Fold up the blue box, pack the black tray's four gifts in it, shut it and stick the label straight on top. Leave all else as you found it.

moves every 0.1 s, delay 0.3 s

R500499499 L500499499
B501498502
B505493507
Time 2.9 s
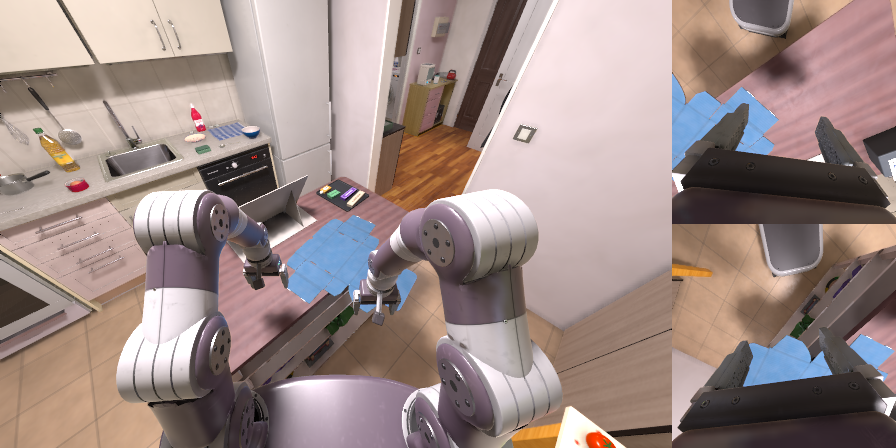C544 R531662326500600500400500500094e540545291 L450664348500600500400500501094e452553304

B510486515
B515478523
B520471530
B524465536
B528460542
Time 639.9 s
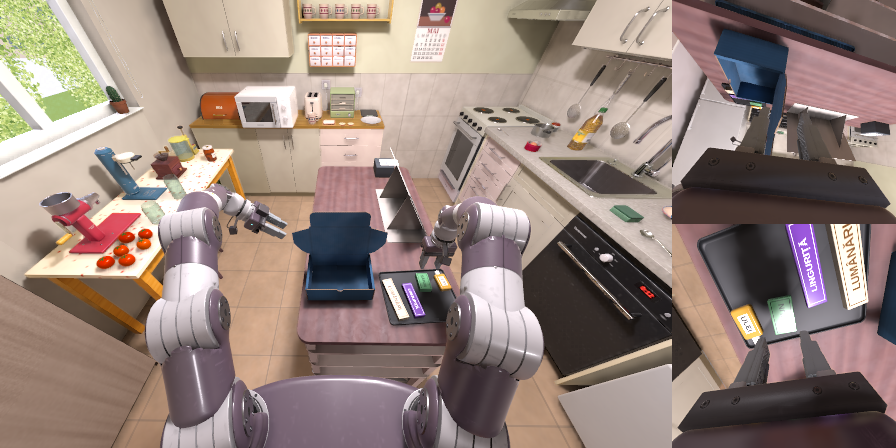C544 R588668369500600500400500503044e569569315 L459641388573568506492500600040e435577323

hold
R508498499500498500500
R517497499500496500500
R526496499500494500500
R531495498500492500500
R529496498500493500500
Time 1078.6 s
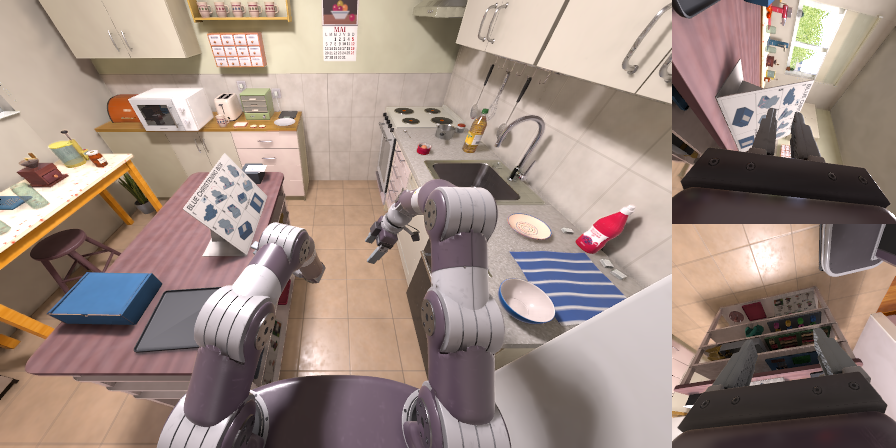C544 R533654375462593503496501400080e550560314 L432651377409500542501400500023e474589322

B514500500
B520500500
B526500500
B531500500
B536500500
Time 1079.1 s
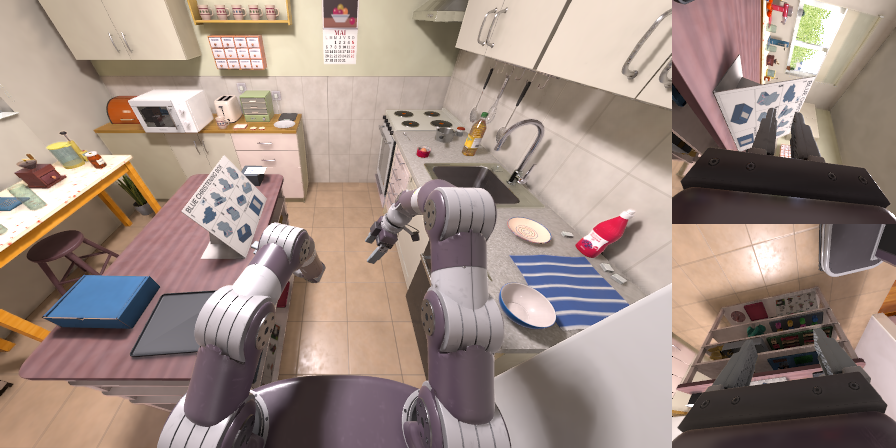C543 R534654377463593503496502400080e553561317 L433651379409500542500400500023e477589325

B540500500
B545500500
B549500500
B553500500
B556500500
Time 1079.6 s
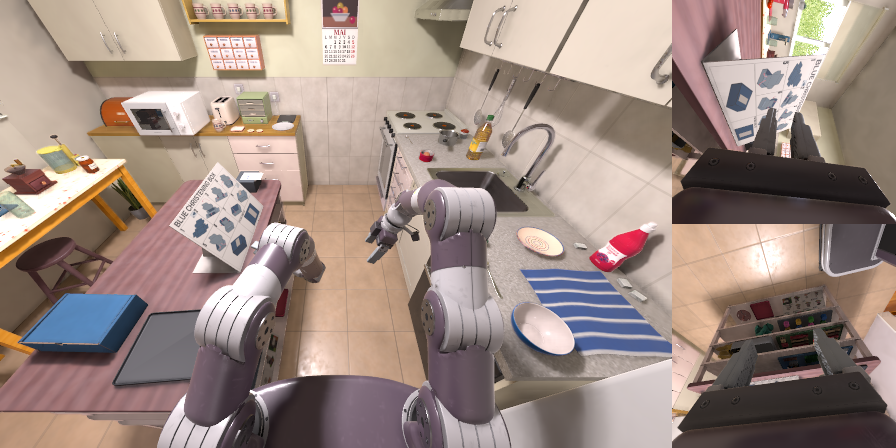C544 R534654377463593503496502400080e552561315 L432651378409500542500400500023e476589323

B559500501
B562500501
B564500500
B565500500
B566500500
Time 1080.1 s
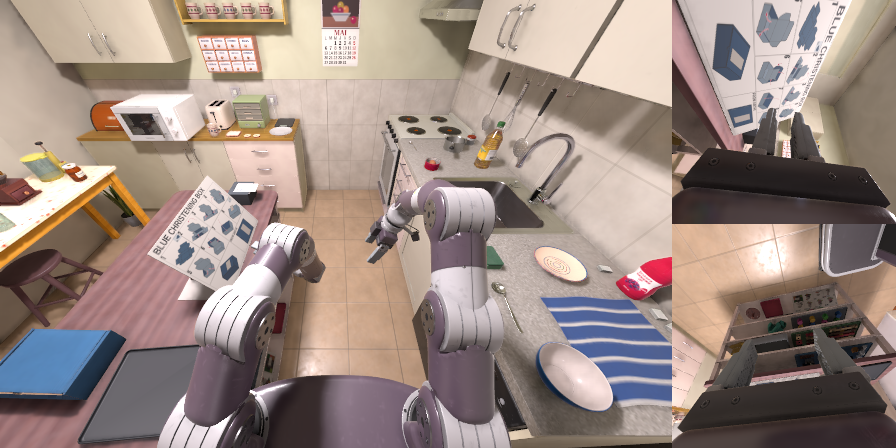C544 R534654376463593503496502400080e552561314 L432651378409500542500400500023e476589322

B566500500
B566500500
B566500500
B565500500
B564500500
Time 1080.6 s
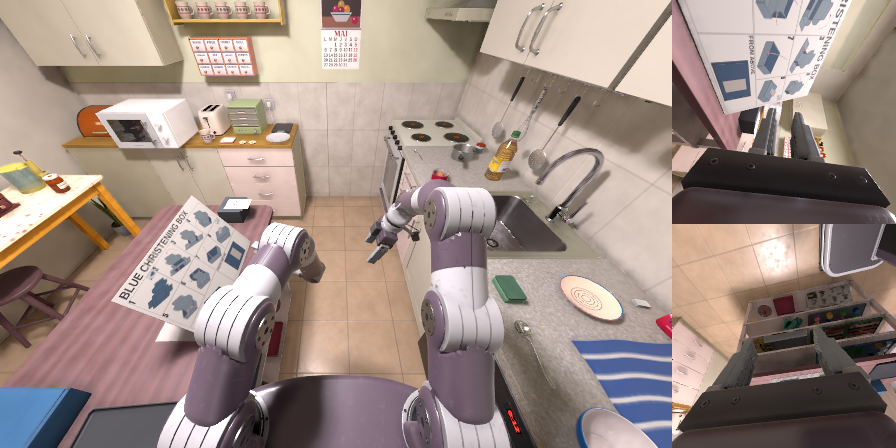C544 R534654376463593503496502400080e552561313 L432651378409500542500400500023e476589321

B562500501
B559500501
B555500500
B552500500
B549500500
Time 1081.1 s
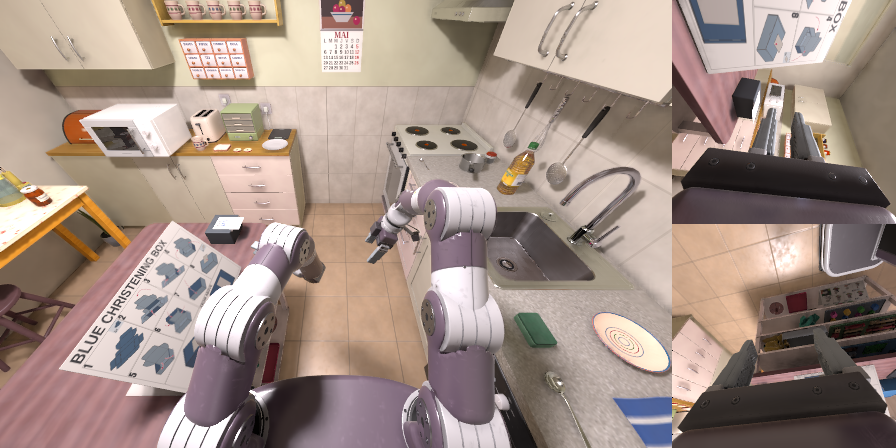C544 R534654376463593503496502400080e552561313 L432651378409500542500400500023e476589321

B545500500
B540500500
B535500500
B530500500
B525500500
